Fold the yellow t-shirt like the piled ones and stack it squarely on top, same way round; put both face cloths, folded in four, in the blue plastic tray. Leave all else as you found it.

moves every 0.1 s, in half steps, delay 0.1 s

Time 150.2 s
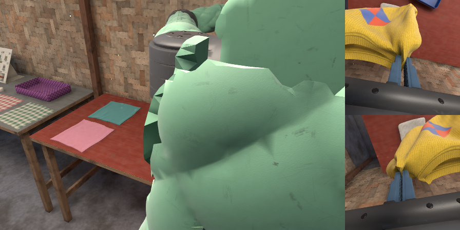C530 R669583507500600500410500545003e717535389 L629583527500600500411500545007e506544496

hold
hold
hold
hold
hold
hold
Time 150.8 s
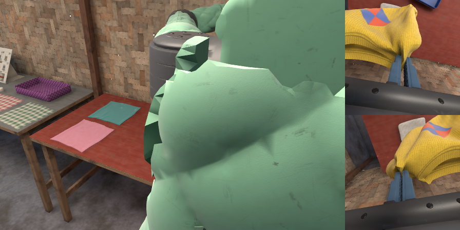C530 R669582507500600500410500545003e717535389 L629582527500600500411500545007e506545496

R499496498
hold
hold
B500502500
B500505500
B500510500
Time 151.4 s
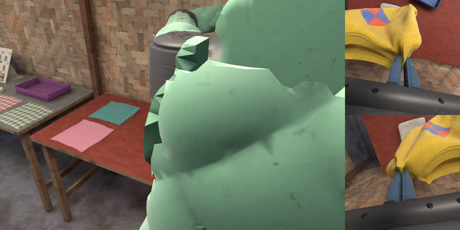C530 R669582508500600500410500545003e716535389 L629583527500600500411500545007e506545496

B500515500
B500520499
B500525499
B500530500
B500534500
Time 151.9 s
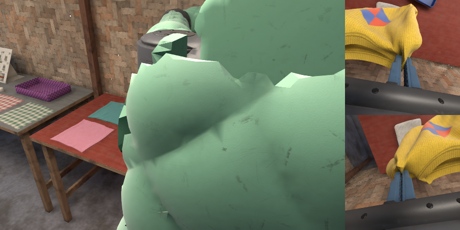C530 R662582511500600500411500545003e709535393 L622582531500600500411500545007e498545500

B500539499
B500542499
B500545500
B500549500
B501552499
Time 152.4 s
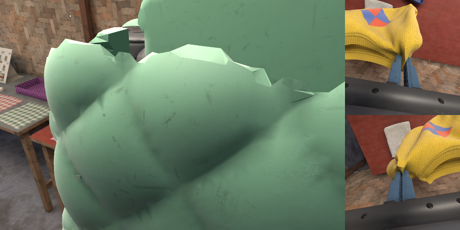C530 R643582521500600500411500545003e690535402 L604582540500600500411500545007e480545510

B501555499
B500556499
B500559500
B500560500
B500561499
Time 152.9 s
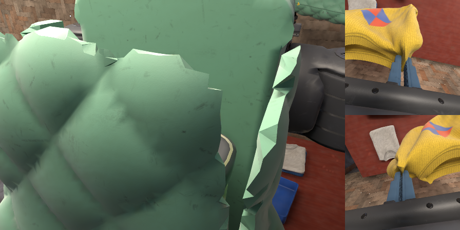C530 R618582534500600500411500545003e665535415 L579583554500600500411500545007e455545524

B500564499
B500562499
B500562499
B500563499
B500561499
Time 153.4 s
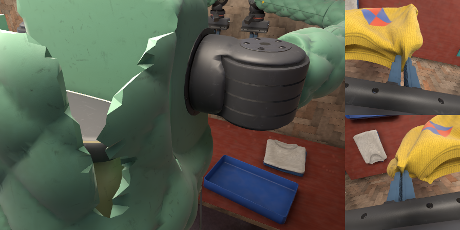C530 R590582549500600500411500545003e636535430 L550582569500600500411500546007e427545539

B500560499
B501558500
B501555500
B500553499
B500551499
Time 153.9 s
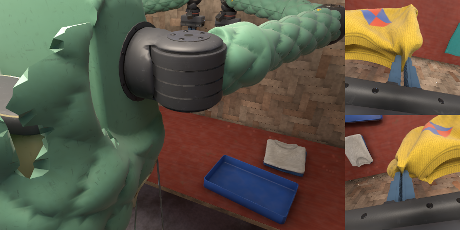C530 R562582563500600500411500546003e609535444 L523582584501600500411500546007e400545554

B500548499
B500544499
B500541500
B500536500
B500531499
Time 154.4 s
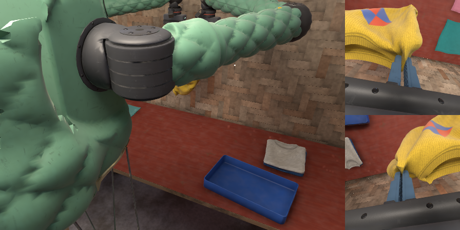C530 R541582575500600500411500546003e588535455 L502582595500600500411500546007e379544566

B500528499
B500523500
B500518500
B500513500
B500508500
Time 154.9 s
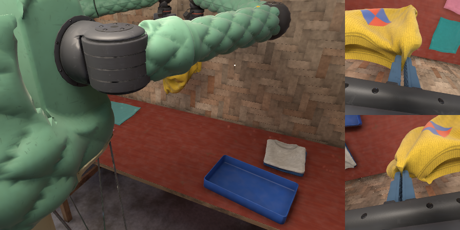C530 R530582581500600500411500546003e576535461 L490582601500600500411500546007e368544572

hold
hold
hold
L499496496
hold
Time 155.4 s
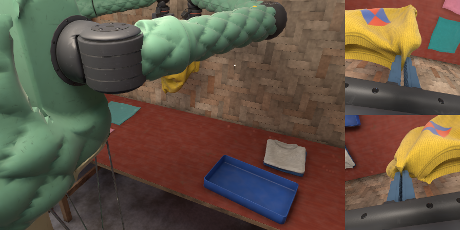C530 R528582582500600500411500546003e574535462 L489582602500600500411500546007e366544573

hold
hold
hold
hold
hold
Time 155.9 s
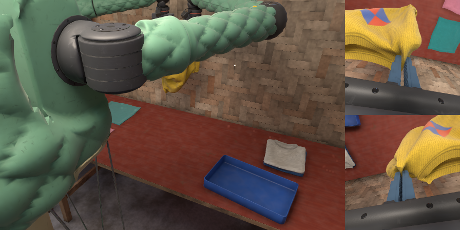C530 R528582582500600500411500546003e574535462 L488582602500600500411500546007e365545573

hold
hold
hold
hold
hold
